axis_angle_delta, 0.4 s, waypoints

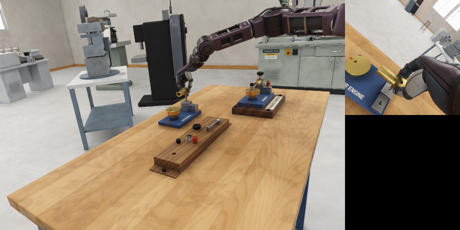R 612 -436 115, 3 7 -100, 92 -40 0, 18, tips 13 19 104, 19 50 106, 6 50 105, -9 36 47, -18 35 43. Camera 504 569 379, 16 -92 -35, -99 -13 -10

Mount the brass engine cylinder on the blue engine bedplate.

position: 0.0 0.0 -1.0; rotation: 0.04 -1.00 -0.07 0.1; gripper: 0.4; thumb: 0.3 2.6 -0.9; index: -0.2 -1.4 -0.5; middle: -0.1 -1.1 -0.5; ring: 0.0 0.0 0.0; little: 0.0 0.0 0.0
